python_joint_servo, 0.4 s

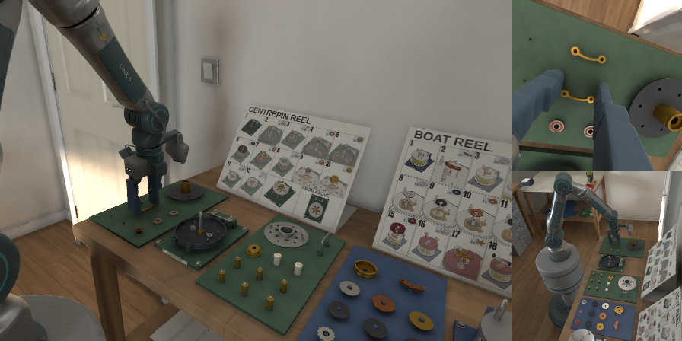R joints 38 16 124 11 33 97, 407 -262 32, 17 0 -99, 58 -81 10, 46. Torso joints 75. Base. Camera -368 -244 431, 86 -35 -37, -35 -93 7
arm.servo_j([0.664, 0.284, 2.157, 0.190, 0.574, 1.693])
arm.gripper.move(0.046)
torso.move(0.075)
base.move(0.000, 0.000, 0.000)

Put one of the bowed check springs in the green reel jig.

arm.servo_j([0.823, 0.180, 2.151, 0.191, 0.702, 1.548])
arm.gripper.move(0.044)
